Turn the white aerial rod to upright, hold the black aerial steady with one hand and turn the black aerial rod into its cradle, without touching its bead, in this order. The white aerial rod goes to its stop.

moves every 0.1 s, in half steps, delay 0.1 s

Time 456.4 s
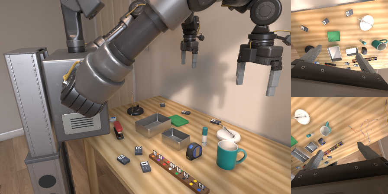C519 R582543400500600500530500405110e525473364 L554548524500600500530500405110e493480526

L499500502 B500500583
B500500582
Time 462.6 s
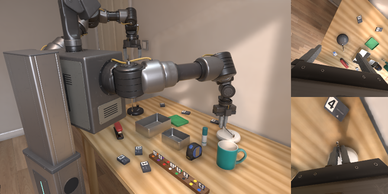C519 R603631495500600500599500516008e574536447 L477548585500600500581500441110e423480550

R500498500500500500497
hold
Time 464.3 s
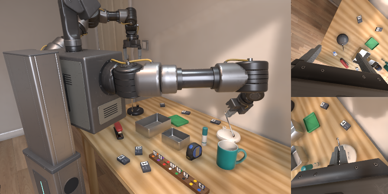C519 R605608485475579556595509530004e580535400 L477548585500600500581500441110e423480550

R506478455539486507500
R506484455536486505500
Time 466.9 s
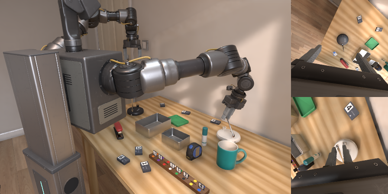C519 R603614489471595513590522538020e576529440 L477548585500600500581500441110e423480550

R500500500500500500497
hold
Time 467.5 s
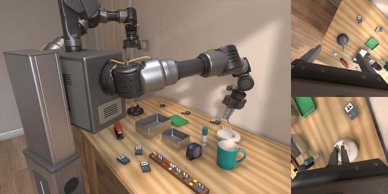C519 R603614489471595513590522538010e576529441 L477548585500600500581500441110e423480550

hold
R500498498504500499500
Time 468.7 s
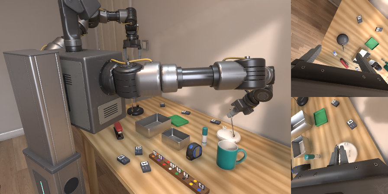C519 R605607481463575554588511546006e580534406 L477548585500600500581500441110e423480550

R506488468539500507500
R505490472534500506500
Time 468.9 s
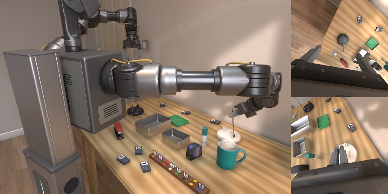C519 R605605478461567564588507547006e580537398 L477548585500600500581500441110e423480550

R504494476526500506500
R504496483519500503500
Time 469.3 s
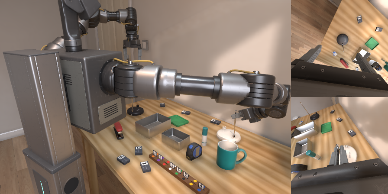C519 R606604473459553574588501548006e578542389 L477548585500600500581500441110e423480550

R503498487507500502500
R502498489502500501522
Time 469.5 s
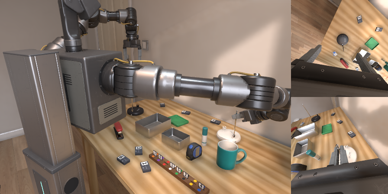C519 R606604472459549576588500548006e577543388 L477548585500600500581500441110e423480550

hold
hold
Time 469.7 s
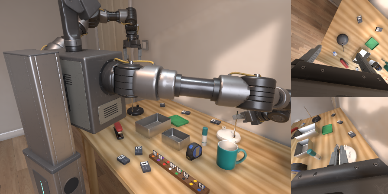C519 R607604471458548577588500548006e577544387 L477548585500600500581500441110e423480550

hold
hold
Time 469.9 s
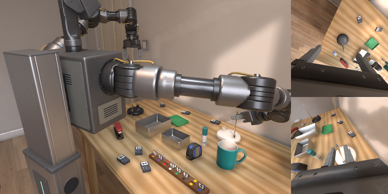C519 R607604471458549577588500548028e577544387 L477548585500600500581500441110e423480550

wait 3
R505492488 L497500497496506493460
R512480472 L494504493494514485460
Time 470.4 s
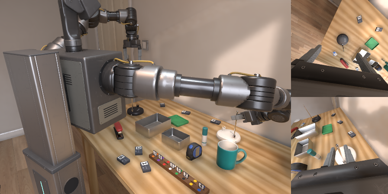C519 R607604471458549577588500548028e577544387 L477548585500600500581500441110e423480550

R513464452 L487512489491524473460e404502554
R498450443500498498500 L481522482489530466460e376516567
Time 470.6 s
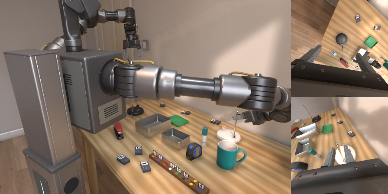C519 R608602469458549577588500548028e577543386 L477549584504600498578495438103e418480553

R457450461499494496500 L476534479490536457460
R414458492497490497500 L474546478491538453460
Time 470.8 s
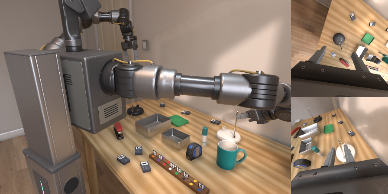C519 R609598463458549577588499548028e576540383 L475551582515599494571485431074e406481559

R389470519495490497500 L470562479493540448468
R386478532495490497500 L468570479495538448500
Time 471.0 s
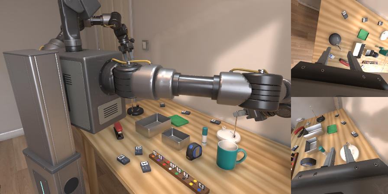C519 R601594461457550575586499551028e573538376 L473555580528595488558473423046e392486567

R387486542497488497500 L466578478497536447500
R391488549497488497500 L468580477501534446500e376612530
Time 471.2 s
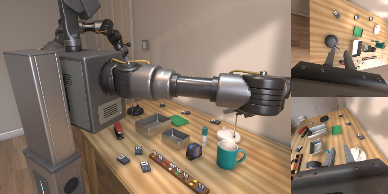C519 R590591464455552573585499553028e571538370 L470562578543589482542463417028e378496574

R392494555497488497500 L468586477505534443500e383612516
R393496559497490497500e508494517 L468588477507532443500
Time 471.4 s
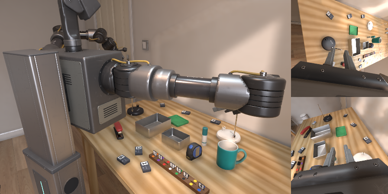C519 R579590469453553570582498557028e570538369 L467569576555580477525458413028e366507577

R398500562497490497500e514492532 L468588479507528443500
R401500567497488497500e521490551 L472584480510524442500
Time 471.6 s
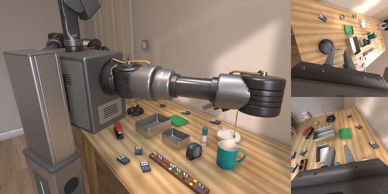C519 R568590475451555568580497560028e571538370 L464578574567569471506457410028e356517578

R405506573497488497500 L476582479512522441500
R407508574498488499485 L483572480514520441500
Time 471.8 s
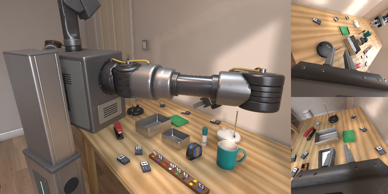C519 R558590481449556565578497563028e573537375 L461586571576556467490460409028e348528577

R409512576498488499500 L491564480516516440500
R414512579497488497500 L499552480516512440500
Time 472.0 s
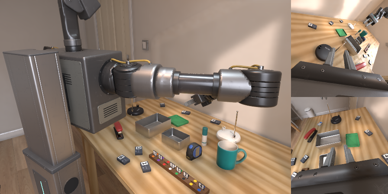C519 R549591489447557563575497566028e576537382 L459593569583542464476467409028e344538576

R415516583497488497500e521496612 L509538479516508440500
R418518584497488497500e515494620 L516526482515506445500
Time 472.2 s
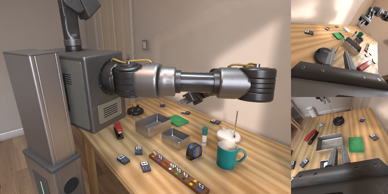C519 R541592496445559560572497569013e578537392 L459598567588527462467478408028e344546575

R422520585497488497500 L517512486512504458500
R422520587497488497500 L516504488509502469500
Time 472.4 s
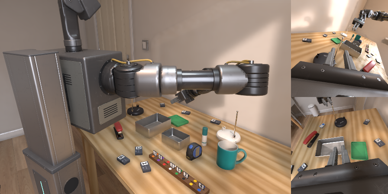C519 R532594505443560557569497572013e580536404 L461601566591511461462490408028e346554575

R427524590498488499500 L511498493506500482500
R427526590498488499500
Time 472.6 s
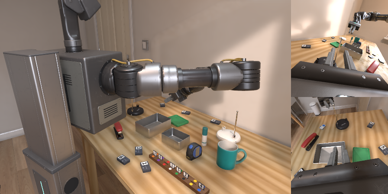C519 R525596514442561554566497575013e580537416 L462601565592502460460498408028e348559575

R432528593497488497500e474510630
R435528594497488497500e466508630
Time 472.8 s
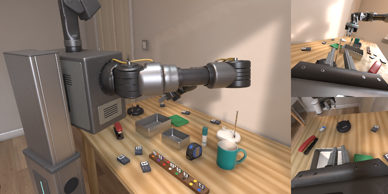C519 R518599522440562550563498578013e579539429 L463602564592500460460501408028e349561575

R438532593497486497500e457512626
R440536593497486497500e447516620
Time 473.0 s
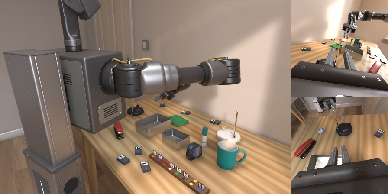C519 R511601532438563547559498581013e576539442 L463601564592500460460501408028e349560575

R443538594499486496500e439518614
R445538594500486498500e432518609
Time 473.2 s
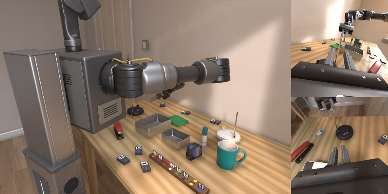C519 R505605541437564543555499584013e570541454 L463602564592500460460500408028e349560575

R447544587498484499500
R452540582497482497500
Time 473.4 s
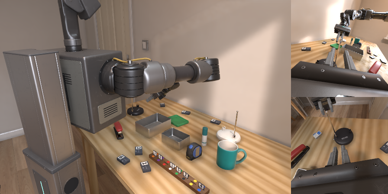C519 R499609550435565539550498586013e564543465 L463602564592500460460500408028e349561575

R462536557497486497500
R475526533498490499500
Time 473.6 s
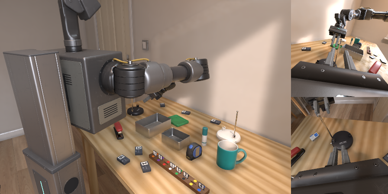C519 R494613559433566534545499589013e556545476 L463602564592500460460500408028e349561575

R487516514500494498500
hold
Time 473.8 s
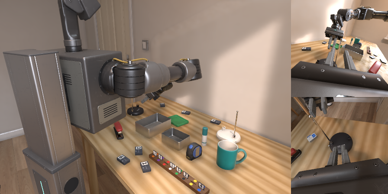C519 R491616563432567531541500591013e550546481 L463602565592500460460500408028e349561575

R500502502 L501500498
R500500500500500500500
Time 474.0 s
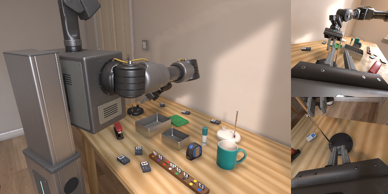C519 R490617564432567530540500592013e549547482 L463602564592500460460500408028e349561575

R500500500
hold
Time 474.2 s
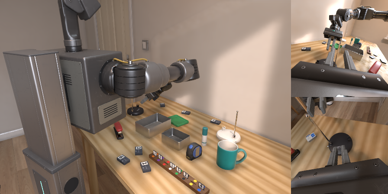C519 R490617564432567530540499592013e549547482 L463602564592500460460500408028e349561575

hold
R496508501
R493516504 L502500500500500500487
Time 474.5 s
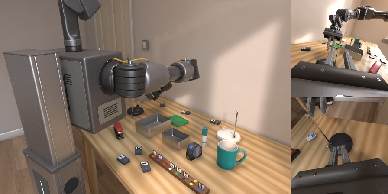C519 R490617564432567530540500592013e549547482 L463602564592500460460500408028e349561575

R485530506 L507500496
R482536509500498500500 L517500494
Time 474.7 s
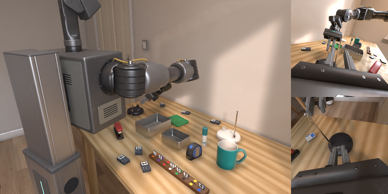C519 R490618564432567530540500592013e548548483 L463602564592500460460500408028e349561575

R481542507 L530500487
R483540506 L541500482
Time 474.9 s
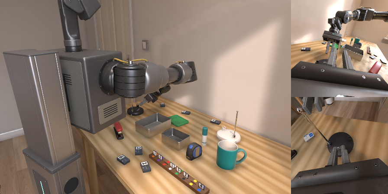C519 R488622565432567529539500592013e546550484 L464602563592500460460500408015e350561575

R491532504 L546500478498498500500
R496524501 L546500478e539508509
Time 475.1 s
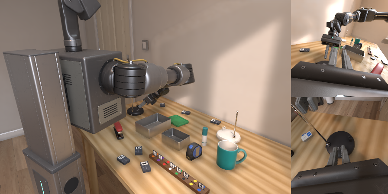C519 R486626565432567529539500592013e544553486 L468602562592500460460500408015e353562576

R500516500 L537500483
R500514500 L526498489
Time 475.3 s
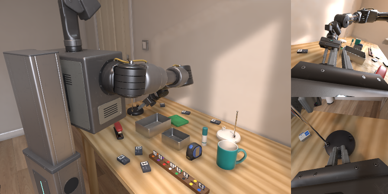C519 R486628566432567529539500592013e543555486 L473602560592500461461499408015e356563576

R500508500 L513500495
L504500499
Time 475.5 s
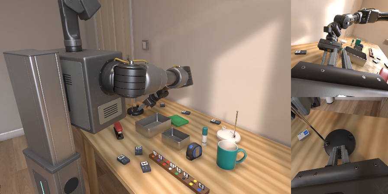C519 R486630566432567529539500592013e542556486 L476602558592500461461499408015e359563577

R500506498498500500500
hold
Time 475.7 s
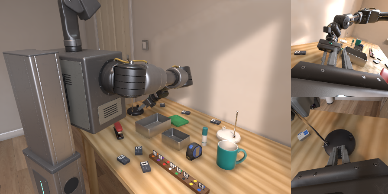C519 R486630566431567529539499592013e542556486 L476602558592500461461500408015e359564577

hold
hold
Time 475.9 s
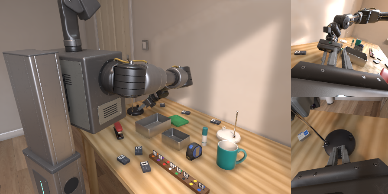C519 R486630566431566529539500592013e542556486 L476602558592500461461500408015e359564577

L500500500500500500497
hold
hold
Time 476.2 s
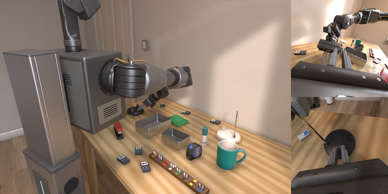C519 R486630566431566529539500592013e542556486 L476602558592500461461500408015e359564577

L500500500500500502497
hold
